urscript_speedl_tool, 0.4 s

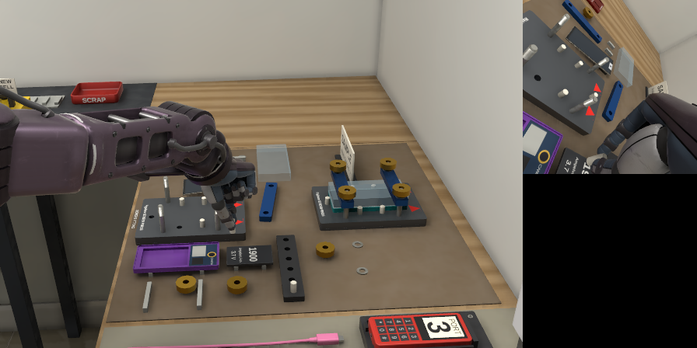R -51 467 729, 21 98 -4, 22 0 98, 0, tips 13 30 104, 14 45 106, 6 37 54, -8 34 49, -18 33 44. Base. Camera 537, -1 48 88, 100 2 0

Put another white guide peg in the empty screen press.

speedl(in_tool([0.184, 0.092, -0.004, -0.11, 0.01, -0.48]), a=5)
rq_move(255)
set_thumb([0.000, 0.000, 0.000])
set_index([0.000, 0.000, 0.000])
set_middle([0.000, 0.003, -0.002])
set_ring([0.000, 0.002, -0.003])
set_little([-0.001, 0.003, -0.002])
set_base([0.000, 0.000, 0.000])
